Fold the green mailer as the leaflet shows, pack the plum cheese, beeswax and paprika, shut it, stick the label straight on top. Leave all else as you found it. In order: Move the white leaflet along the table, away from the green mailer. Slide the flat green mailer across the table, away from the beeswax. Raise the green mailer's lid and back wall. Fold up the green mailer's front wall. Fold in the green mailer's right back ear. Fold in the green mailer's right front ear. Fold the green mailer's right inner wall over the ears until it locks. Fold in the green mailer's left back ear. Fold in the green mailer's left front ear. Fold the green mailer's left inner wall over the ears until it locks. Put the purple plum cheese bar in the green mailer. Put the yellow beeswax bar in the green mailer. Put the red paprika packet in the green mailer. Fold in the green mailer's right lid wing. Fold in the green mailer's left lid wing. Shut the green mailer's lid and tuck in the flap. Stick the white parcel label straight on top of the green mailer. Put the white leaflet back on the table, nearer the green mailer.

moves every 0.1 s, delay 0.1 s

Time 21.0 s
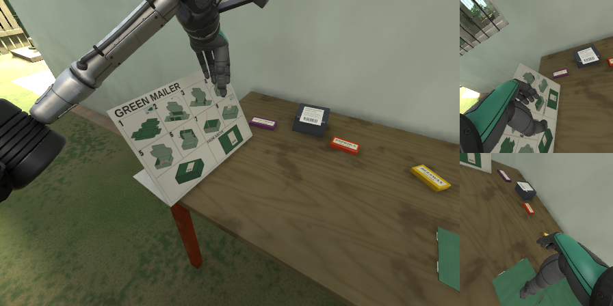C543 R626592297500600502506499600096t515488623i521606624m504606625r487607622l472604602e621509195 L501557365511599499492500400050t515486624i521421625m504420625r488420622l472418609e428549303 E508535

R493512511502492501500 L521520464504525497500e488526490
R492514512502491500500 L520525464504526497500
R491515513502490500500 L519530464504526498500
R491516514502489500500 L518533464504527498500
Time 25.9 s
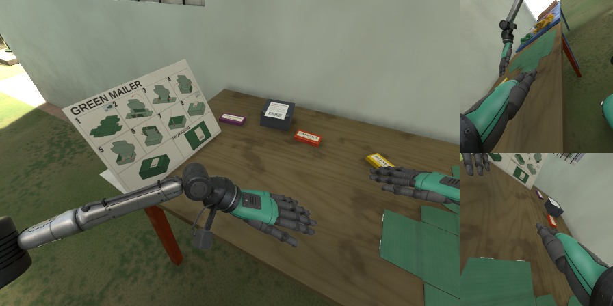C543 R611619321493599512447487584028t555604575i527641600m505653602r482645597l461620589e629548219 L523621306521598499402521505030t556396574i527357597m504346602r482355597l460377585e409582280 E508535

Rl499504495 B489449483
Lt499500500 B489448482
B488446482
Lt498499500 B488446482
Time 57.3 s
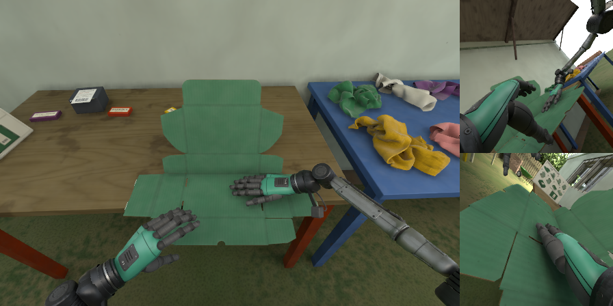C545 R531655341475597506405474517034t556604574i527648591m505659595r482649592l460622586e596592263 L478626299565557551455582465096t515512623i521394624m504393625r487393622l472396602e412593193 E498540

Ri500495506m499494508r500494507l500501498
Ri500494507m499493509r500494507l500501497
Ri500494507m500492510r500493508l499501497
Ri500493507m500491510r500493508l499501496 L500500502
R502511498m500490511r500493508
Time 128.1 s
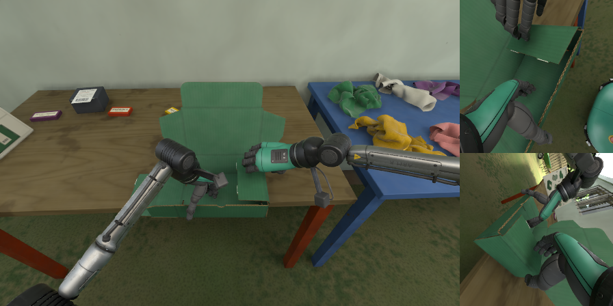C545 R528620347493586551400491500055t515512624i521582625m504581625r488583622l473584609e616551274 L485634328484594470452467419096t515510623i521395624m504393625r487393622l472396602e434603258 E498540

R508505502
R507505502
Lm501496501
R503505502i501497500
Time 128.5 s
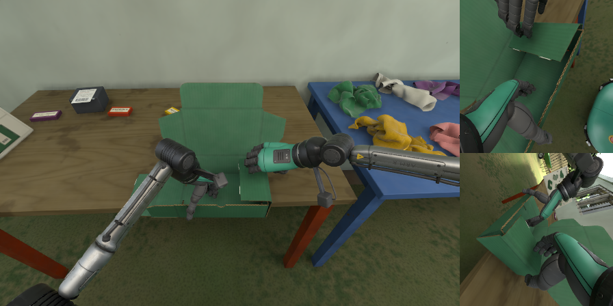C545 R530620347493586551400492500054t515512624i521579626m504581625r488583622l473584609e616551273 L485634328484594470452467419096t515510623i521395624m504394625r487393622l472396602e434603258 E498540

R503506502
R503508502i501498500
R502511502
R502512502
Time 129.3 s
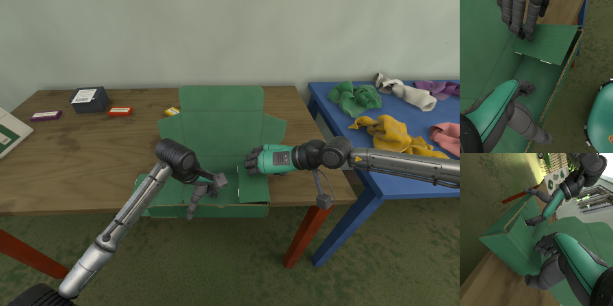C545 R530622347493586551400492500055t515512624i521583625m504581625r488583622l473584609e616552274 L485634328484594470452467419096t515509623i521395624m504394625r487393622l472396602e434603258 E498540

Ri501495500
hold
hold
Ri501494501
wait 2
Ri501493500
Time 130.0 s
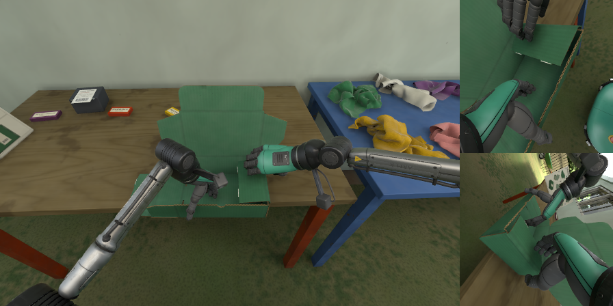C545 R530622347493586551400492500056t515512624i521583626m504581625r488583622l473584609e616552274 L485634328484594470452467419096t515509623i521395624m504394625r487393622l472396602e434603258 E498540

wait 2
Lt498497500
hold
Ri501493499
hold
Ri502493499
hold
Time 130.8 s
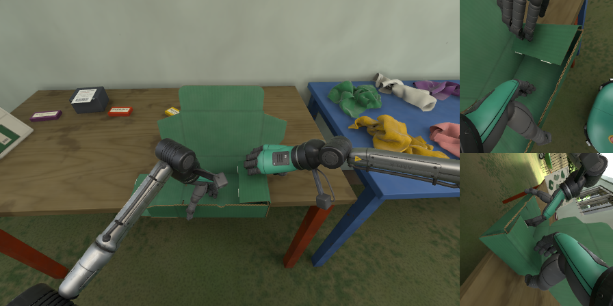C545 R529622347493586551400492500055t515512624i521582625m504581625r488583622l473584609e616552274 L485634328484594470452467419096t515508623i521395624m504394625r487393622l472396602e434603258 E498540

hold
Ri501493500
Lm501495501
hold
Lt499499500
Ri501494500
hold
Ri501494501
Lt499499501
hold
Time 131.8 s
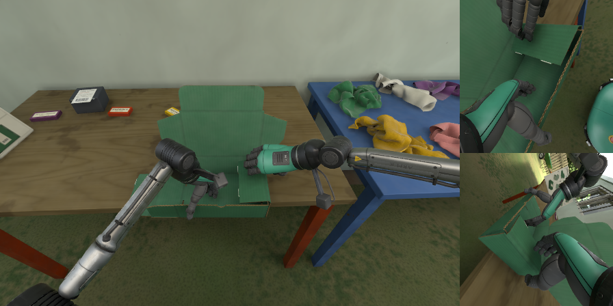C545 R529622347493586551400492500055t515512624i521582626m504581625r488583622l473584609e616552274 L485634328484594470452467419096t515508622i521395624m504394625r487393622l472396602e434603258 E498540

hold
hold
Ri501494499 Lt500497500
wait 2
Ri500494499
hold
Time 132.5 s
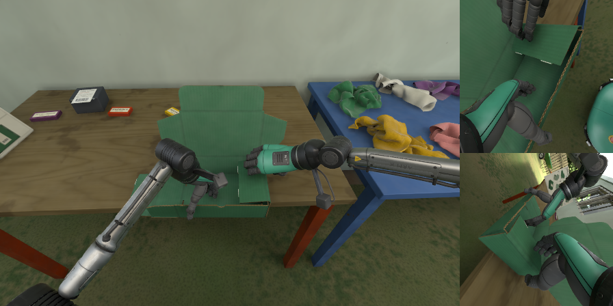C545 R529622347493586551400492500055t515512624i521582625m504581625r488583622l473584609e616552274 L485634328485594470452467419096t516508623i521395624m504394625r487393622l472396602e434603258 E498540

R503506502
R503509502
R502512502500501499500
R502514503i501494500 Lm501495500
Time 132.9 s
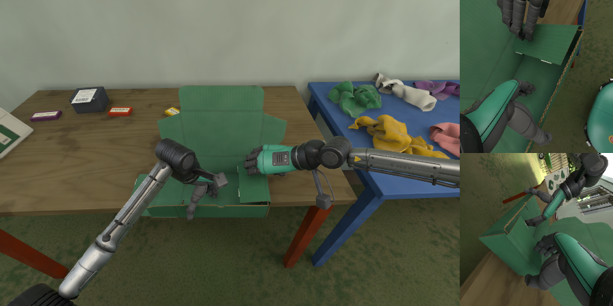C545 R529622347493586551400492500055t515512624i520582625m504581625r488583622l473584609e616552274 L485634328485594470452467419096t516508622i521395624m504394625r487393622l472396602e434603258 E498540

R503515504500501498500
R503514504502501498500
R502515504503501498500i501498501
R502516505504501497500i501499501
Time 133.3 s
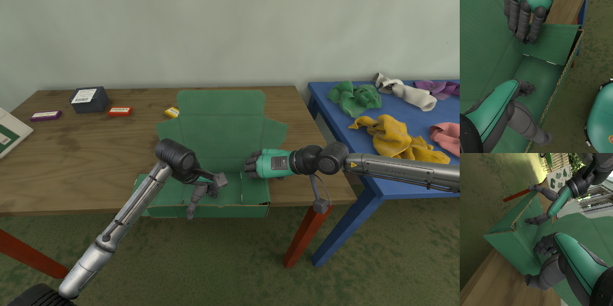C545 R529626347494585553400493500053t515512624i521578625m504581625r488583622l473584609e615554274 L485634328484594470452467419096t516508622i521395624m504394625r487393622l472396602e434603258 E498540

R501515506505501497500i501500501 Lt499499501
R501515505504500498500i500501500
R500514504502500499500
R500514503e496504503
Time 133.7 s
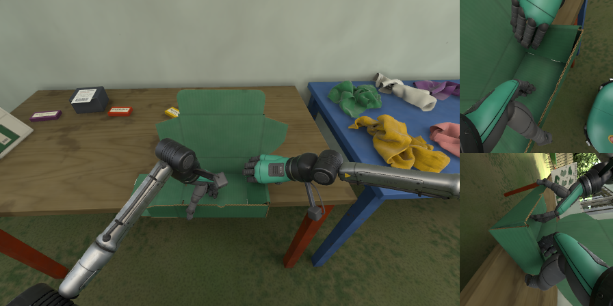C545 R529631349497581558400496500054t515512624i522580626m504581625r488583622l473584609e613557275 L485634328484594470452466419096t515509623i521395624m504394625r487393622l472396602e434603258 E498540

R500512503i500499500e497503503
R501508503i500499500e498502501
Re499501500
Ri500499500
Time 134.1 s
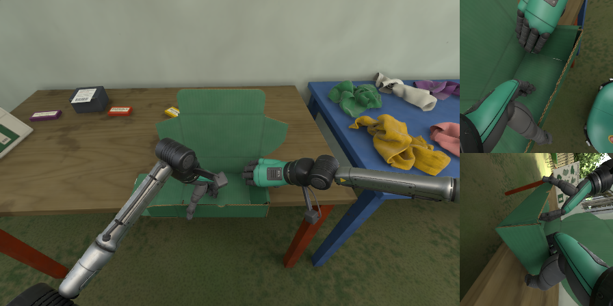C545 R529635349497581559400497500055t515512624i521581626m504581625r488583622l473584609e612558276 L485634328484594470452466419096t515510623i521395624m504394625r487393622l472396602e434603258 E498540

hold
Lm502494501
hold
hold
hold
Lm501494501
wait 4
Ri499499499
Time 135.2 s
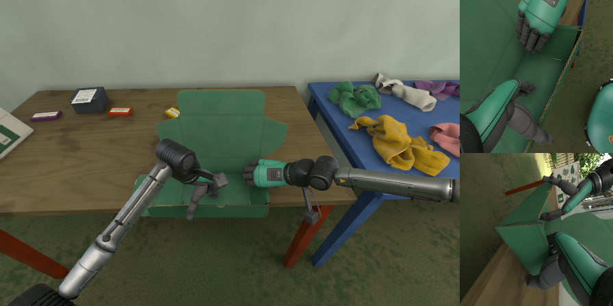C545 R529636349497581559400497500055t515512624i521582626m504581625r488583622l473584609e612559276 L485634328484594470452467419096t515509623i521395624m504394626r487393622l472396602e434603258 E498540

hold
hold
Ri500498500
hold
hold
Lm501493500
Ri501497501
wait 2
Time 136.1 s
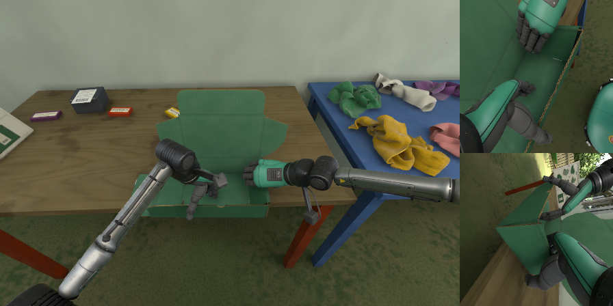C545 R529636349497581559400497500055t515512624i521583625m504581625r488583622l473584609e612559276 L485634328484594470452467419096t515509623i521395624m504394626r487393622l472396602e434603258 E498540

hold
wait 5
Lm501493499
Ri500498499
Rt500501500
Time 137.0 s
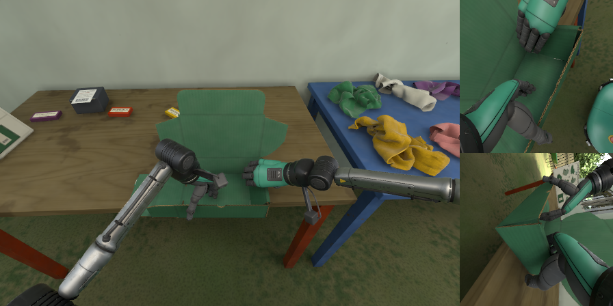C545 R529636349497581559400497500055t515512624i521582626m504581625r488583622l473584609e612559276 L485634328484594470452466419096t515509623i521395624m504394625r487393622l472396602e434603258 E498540

Rt500505500i500499500m500495500r500495500l500496500
Ri500500501
Rt500505500m500495500r500495500l500496500 Lm501493501
Rt500504500m500495500r500495500l500496500
Rt500504500i500500499m500501500r500495500l500496500
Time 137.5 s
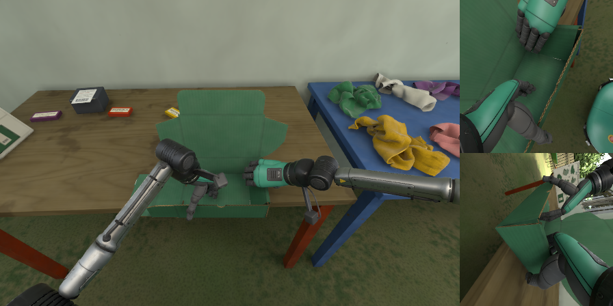C545 R529636349497581559400497500049t515516624i521583626m504578625r488578622l473580609e612559276 L485634328484594470452466419096t515509623i521395624m504393624r487393622l472396602e434603258 E498540

Rt500504500i500501499m500501500r500495500l500496500
Rt500504500r500494500l500496500
Rr500495500l499496500
Rt500503500r500499500l499496500
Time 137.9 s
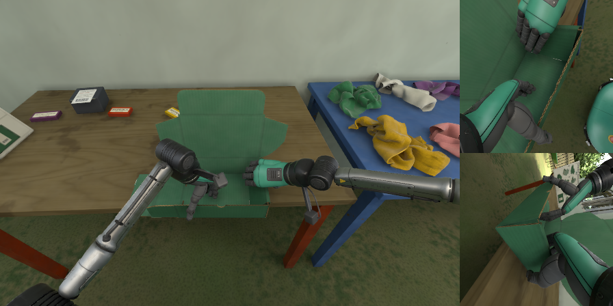C545 R529636349497581559400497500045t515521624i521584625m504578625r488572622l473575609e612559276 L485634328484594470452466419096t515509623i521395624m504394625r487393622l472396602e434603258 E498540

Rt500503500l500496500
Rt500503500l500495500
Rt500503500l500495500 Lm501493501
Rt500503500l500495500
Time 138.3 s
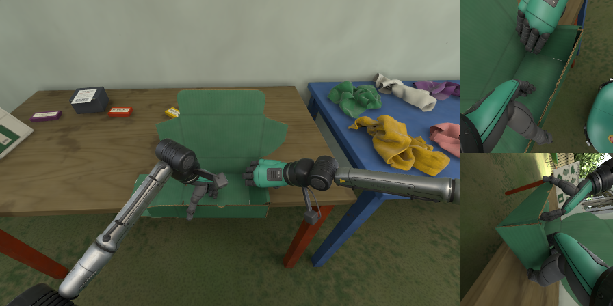C545 R529636349497581559400497500042t515524624i521584625m504578625r488572622l473570609e612559276 L485634328484594470452466419096t515509623i521395624m504394625r487393622l472396602e434603258 E498540

Rt500503500l500495500
Rt500503500l500494500
Rt499503500l500494500
Rt499503500l500494500
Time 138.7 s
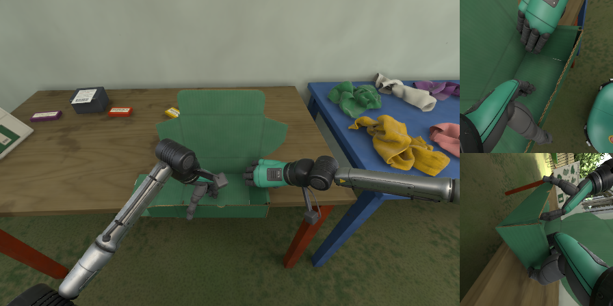C545 R529636349497581559400497500039t516528624i521584625m504578625r488572622l472563609e612559276 L485634328485594470452467419096t515509623i521395624m504394626r487393622l472396602e434603258 E498540

Rt500503500l500498500 Lm501493500
Rt500503500l500500499
Rt500503500
Rt500500499i500498501r500503499l500512500
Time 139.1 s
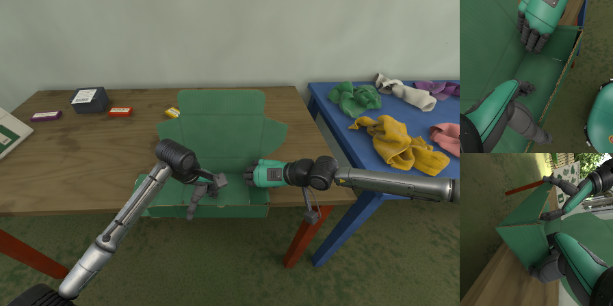C545 R529636349497581559400497500035t515531624i521584625m504578625r488572622l472561609e612559276 L485634328485594470452467419096t515509623i521395624m504394626r487393622l472396602e434603258 E498540

Rt501512496i500491500m500495499l501516500 Lm501493499
Rt503524491i500484499m500492498r500503500
Rt504530487i499482498m500490498r500499500
Rr500497500 Lm501492500
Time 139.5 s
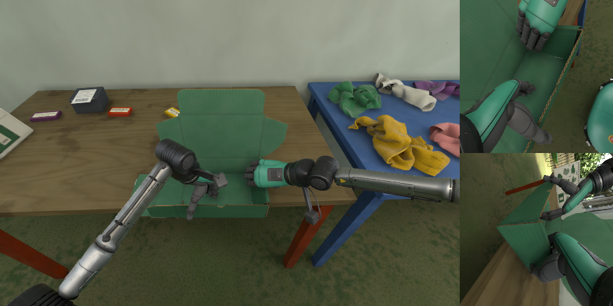C545 R530636349498581559400497501022t515538622i521575625m504573624r488575622l473576609e612559276 L485634328484594470452466419096t515509623i521395624m504394625r487393622l472396602e433603257 E498540

Rt504526488i499487497m501492498r500496499l500498500
R496499501i500487497r500496499
Rt504526488r500496500
Rl500498500
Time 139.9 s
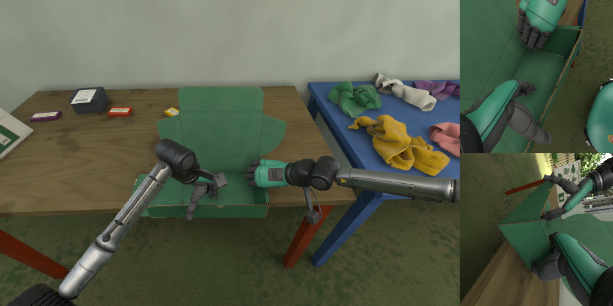C545 R530636349498581559400497501018t515539622i521574625m504571624r488570621l473575609e612558275 L484634328484594470452466419096t515509623i521395624m504394625r487393622l472396602e433603258 E498540

Rr500497500
R496499501r499500500
Rr500501500l499498500 Lt500498500m501492501
hold
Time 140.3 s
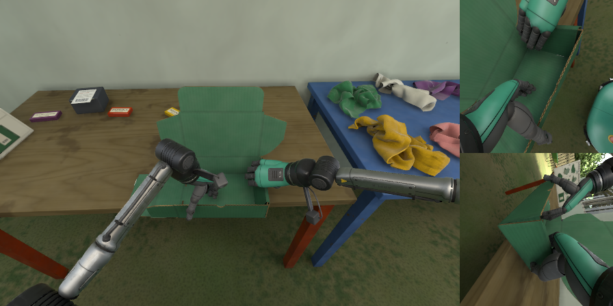C545 R530636349498581559400497501018t515540622i521573625m504571624r487569621l473573609e612558275 L484634328484594470452466419096t515509623i521395624m504394625r487393622l472396602e433603258 E498540

Rr501499500 Lt500498500
R496499501l500501500
R496498501
Lm502491500
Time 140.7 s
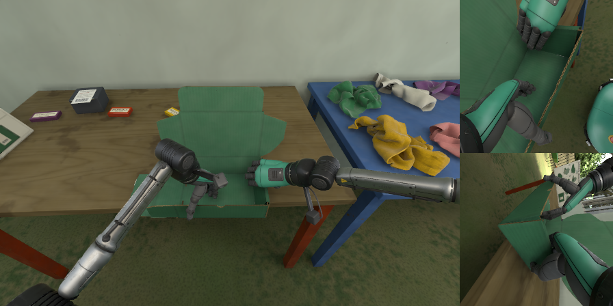C545 R530636349498581559400497501017t515540622i521573625m504571624r488569621l472572609e612558275 L485634328484594470452466419096t515508623i521395624m504394626r487393622l472396602e433603258 E498540

Rl500499500
R496498500500499503500
R497496500500499506500
R497495500500500509500l500501500e504505494 Lm501490499
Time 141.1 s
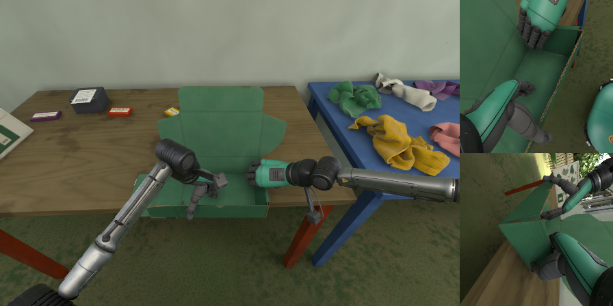C545 R531636349496581558400495500016t515540622i521573625m505571624r488569621l472572609e612558275 L485634328484594470452467419096t515509622i521395624m504394626r487393622l472396602e433603257 E498540

R498495501500500511500t504526488i499488498m500492499r500496499l500498500e507523481
R499494501501500512500
R499493501501500510500r500495499
R498493502501500506500t504528486i500489497m499491497l500498500 Lm501489499
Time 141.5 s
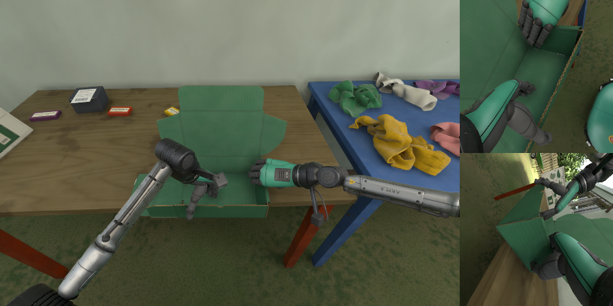C545 R531635349485580558402481500014t515540623i521570625m505570625r488569621l473570609e614564269 L484633328484594470452467419096t516509622i521395624m504394625r487393622l472396602e433603257 E498540

R495494502501500500500
R494494502501500495500r500494498
R494494501501500492500t503528486l500498500
R493495501500500490500t503529486l500498500
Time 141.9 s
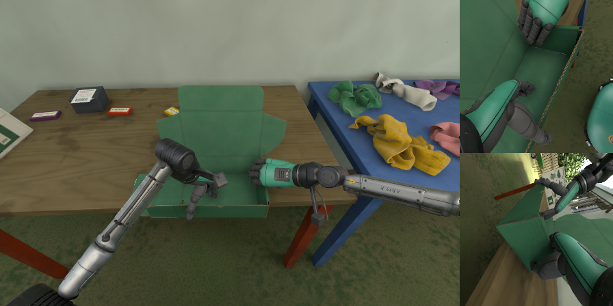C545 R531635349488580558401485500012t516541623i521568624m504568625r488568621l473569609e614563270 L484633328484594470452466419096t516509622i521395624m504394625r487393622l472396602e433603257 E498540

R494495501500500490500
R495495502501500493500m501494498r500497500 Lm501488499
Rt502529485r500498500l500501500
hold
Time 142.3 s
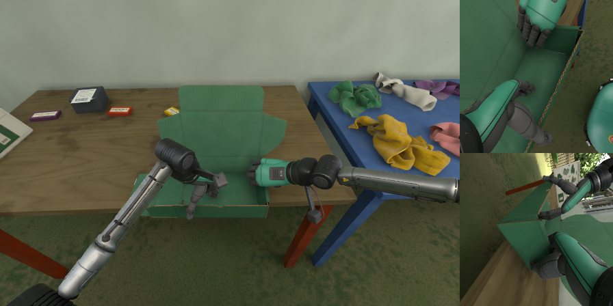C545 R531635349498581559400498500012t517541624i521568624m504567624r488566621l473567609e613558274 L484634328484594470452466419096t516509622i521395624m504394625r487393622l472396602e433603257 E498540

Rt501529485r500497499
hold
Rl500499500
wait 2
Lm501488498
hold
Lm501487498
R495496501500500502500t500529485l500501500
R496496501500500506500
R497495501500500510500m500495499e503497497
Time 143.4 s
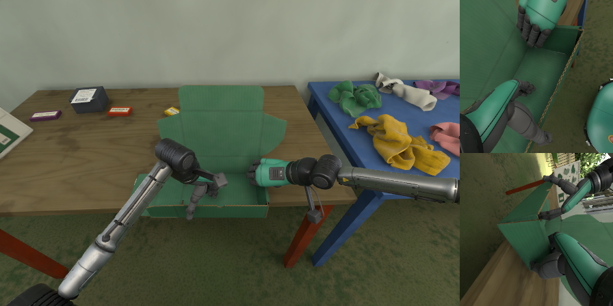C545 R531635349498581558400497501012t517541624i521568624m504567624r488566621l473568609e613558274 L484634328484594470452466419096t516509622i521395624m504394625r487393622l472396602e433603257 E498540

R497494501500500512500t500529485i500492498e505506491 Lm501487499
R497494502501500512500m500494498l500499500e505517486
R498494502501500511500e504521484
R498493502501500507500i500494498
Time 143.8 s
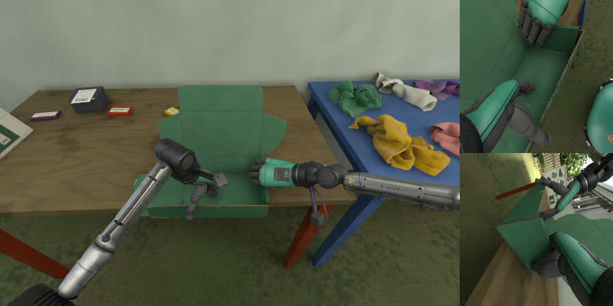C545 R531635349487580558401483501011t515541624i521567624m504567625r488567621l473568609e614561271 L484633328484594470452466419096t516509622i521395624m504394625r487393622l472396602e433603257 E498540

R496493502r501494498
R493494502501500498500
R494494502501500494500i499495499
R494494501500500493500r500495498e495468521
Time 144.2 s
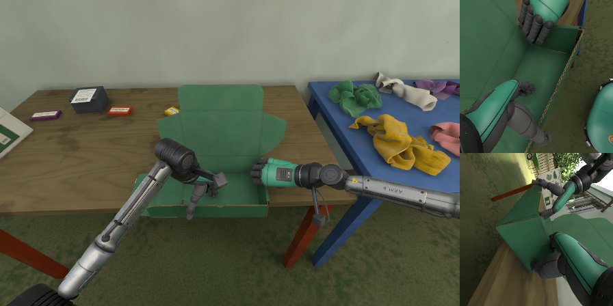C545 R531635349484580558402480501010t515541623i522566624m504567625r488568621l473569609e614563270 L484633328484594470452467419096t516509622i521395624m504394625r487393622l472396602e433603257 E498540

R494495501500500493500e494476516
R493495500501499493500t501530485i500492498m500493498l500498500e496490508 Lm501486499
R493494501501499494500e498503501
R494495502501500495500
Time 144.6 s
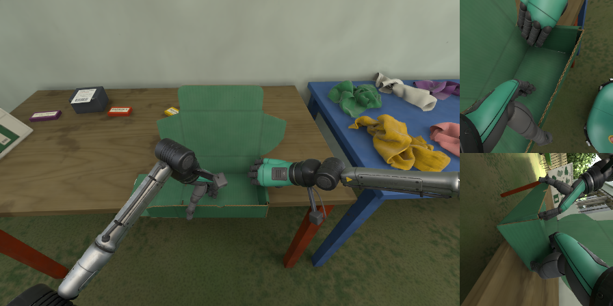C545 R531635349494581558400492501010t515541623i521567624m504567625r488566620l473567609e612554276 L484634328484594470452466419096t516509622i521395624m504394625r487393622l472396602e433603257 E498540

Rt501530484
hold
Lm502486498
Rt500530484
hold
Lm502485497
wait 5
R496494501500499506500
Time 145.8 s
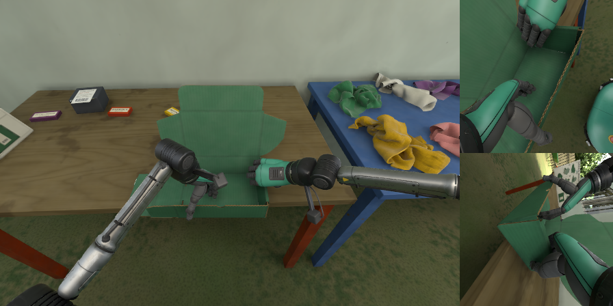C545 R531635349498581558400497501010t516542624i521567624m504566625r488566620l473566609e612556276 L484634328484594470452466419096t516509622i521395624m504394625r487393622l472396602e433603257 E498540

R495494503501500511500e498480509
R496493502501500513500e494469514
R497492501500499512500t500530484i500494499e493473513
R498492500500499510500i500495499l500498500e496482507
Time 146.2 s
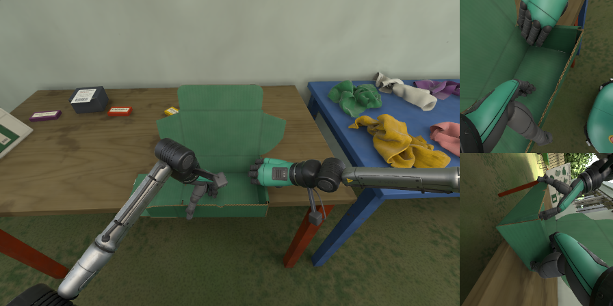C545 R531635349490580559401486502009t515542624i521565624m504566625r488566621l473567609e611549279 L484633328484594470452466419096t516509622i521395624m504394625r487393622l472396602e433603257 E498540

R497493501500500507500i500496499e499494502 Lm501485497
R496493502501500503500l500496499
R495493502501500498500
R494494501501500494500i500497499
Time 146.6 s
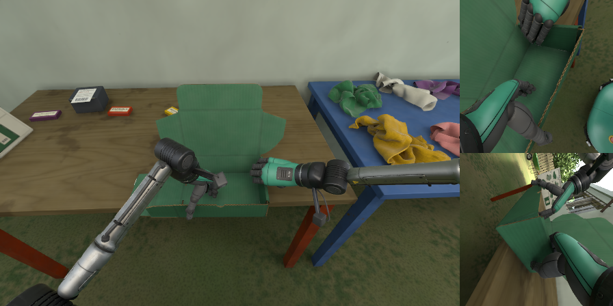C545 R531634349484580558402479501008t514542624i521564624m504566625r488567621l473570610e610545281 L484633328485594470452467419096t516509622i521395624m504394625r487393622l472396602e433603257 E498540

R492494501501499489500
R492495501501499487500 Lm501485498
R494494501501500492500t501531484i499494499m500493498
hold
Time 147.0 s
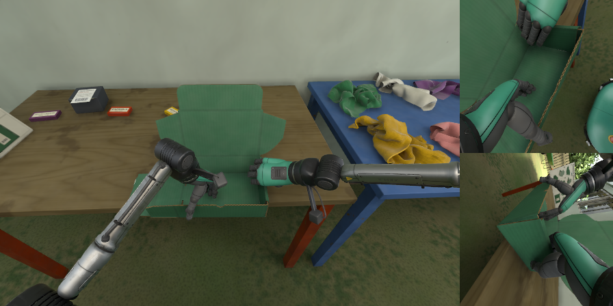C545 R531634349496581558400495501007t515542624i521565624m504565625r488565620l473566609e611550279 L484633328484594470452466419096t516509622i521395624m504394625r487393622l472396602e433603257 E498540

Ri500492498
hold
Rm501492497
hold
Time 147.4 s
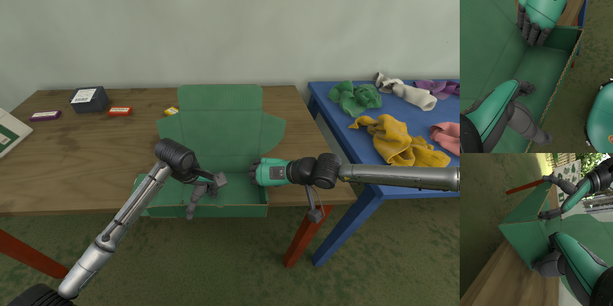C545 R531634349499581559400498501007t515543624i521565624m503565625r488565620l473565609e612552278 L484633328484594470452466419096t516509622i521395624m504394625r487393622l472396602e433603257 E498540

Ri499494499
Rm500494498 Lm502485499
hold
Ri500494498
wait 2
Ri500495498
hold
Lm502485497
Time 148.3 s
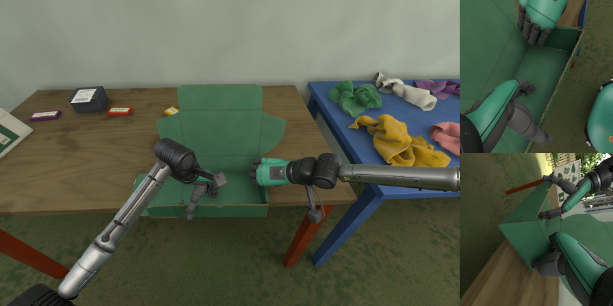C545 R531634349499581559400498501005t515544623i521564624m504564625r488565620l473565609e612552278 L484633328484594470452467419096t516509622i521395624m504394625r487393622l472396602e433603257 E498540

hold
hold
Rr500498500
Lm502485497
hold
Rr500497499
Lt499498501
hold
Rl500499500
Lm502485498
hold
hold
Lt499497500
Rm501493497
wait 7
R495495500500499508500i499496499
R497494500500499515500 Lm502485499
R499493502501500516500t501530483
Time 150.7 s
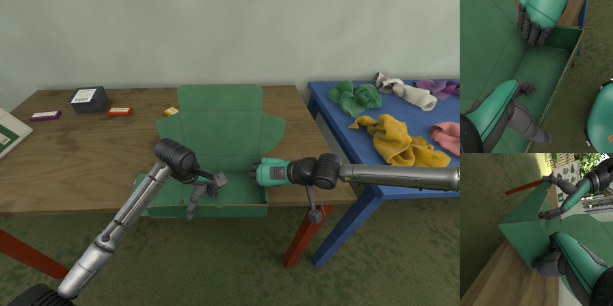C545 R531635349496581558400495501005t515544624i521564624m504564625r488565620l473565609e612550278 L484633328484594470452466419096t515508622i521395624m504394625r487393622l472396602e433603257 E498540

R500492503501500513500i500491497m500495498l501498500
Rt502529484r501496499
Lm501485497
R498495502500500499500i499493497l499496499
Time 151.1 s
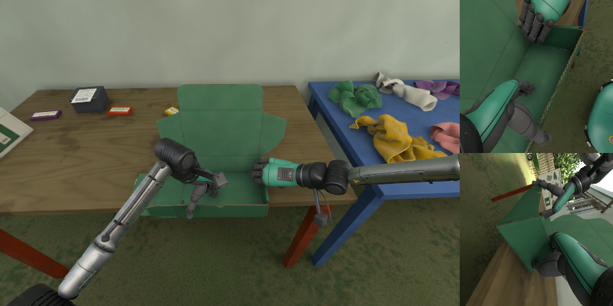C545 R532634349483579559402479500004t514544623i521562624m505564625r488567621l474570609e609542283 L485633328485594471452467419096t515508622i521395624m505394626r487393622l472396602e433603257 E498540

R497495502501501495500
R496496502501501491500 Lm501484497
R495498499500500489500l500496500
R497497500500500490500i500492498e511534481
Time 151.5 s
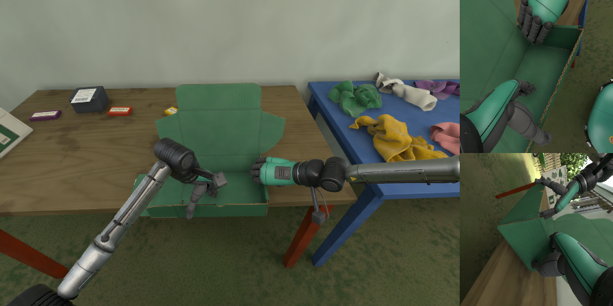C545 R531634349490580559401487501004t514544623i520563623m504564625r488566621l473569609e610545281 L484633328485594471452467419096t515508622i521395624m504394625r487393622l472396602e433603257 E498540

R499497500l500498500 Lm501484497
R499496501t502530484i500490497m500493498
R499496501500500500500
hold
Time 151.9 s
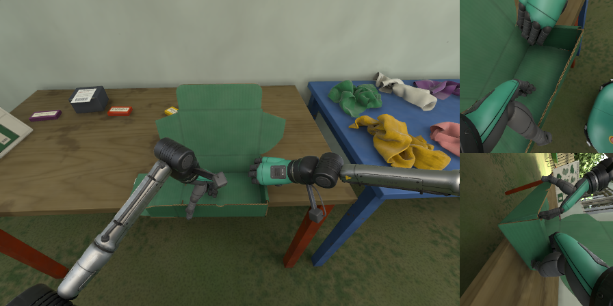C545 R531634349498581559400497501004t515545623i521563624m504564625r488565621l473566609e613554276 L484633328485594471452467419096t515508622i521395624m504394625r487393622l472396602e433603257 E498540

Rl500499500
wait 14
Lt500499501
hold
hold
hold
hold
hold
hold
hold
hold
hold
Lm502484496
hold
Lm502484497
hold
hold
Rt503529485i500489496m500492497r499498500l501499500
Lm501485498
hold
R498499501t501525487i499491497m500494497r500497499 Lm501485499
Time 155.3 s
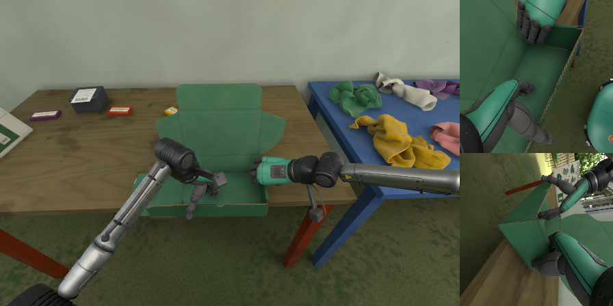C545 R531633349498581558400497501004t515545624i521563624m504564625r487565621l474566609e613553276 L484633328485594470452466419096t516510623i521395624m504393624r487393622l472396602e433603257 E498540

R498502501t501522489i499493498m500495498
R498504500t500520491i500494498 Lm502486499
R497504500t500518492i500495499m500496499r500498500
R497506500t500517492i500496499r500499500l499500500
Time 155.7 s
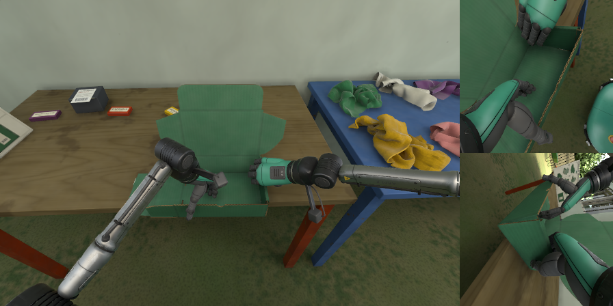C545 R531635349498581559400497501004t515544624i521563624m504564625r487565621l474566609e612554276 L484633328484594470452466419096t516509623i521395624m504393625r487393622l472396602e433603257 E498540

R497508500t500517493i500497499m500497499 Lt499498500
R497511500t501516493
R497513500m500498499
R497513501i500498500 Lt499499500m503487498
